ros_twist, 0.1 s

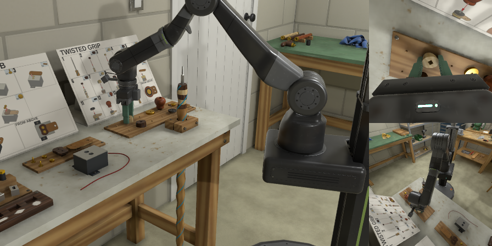R 682 -77 24, 0 0 -100, 0 -100 0, 36. Base. Camera 169 1306 600, 20 -91 -37, -98 -22 2

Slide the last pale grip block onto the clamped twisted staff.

twist: {linear: {x: -0.019, y: -0.004, z: 0.121}, angular: {x: 0.00, y: 0.01, z: 0.09}}
gripper: {position: 0.027}
cmd_vel: {linear: {x: 0.000, y: 0.000}, angular: {z: 0.00}}
